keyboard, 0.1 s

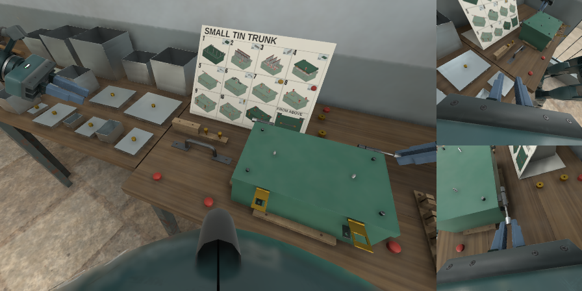R 457 380 302, -65 71 28, 39 0 92, 12. L -352 287 430, 82 57 8, 9 0 -100, 24. Base. Head 0 48. Camera 1285, 0 74 67, 100 0 0

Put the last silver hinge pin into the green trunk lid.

R> a6 w3 x12
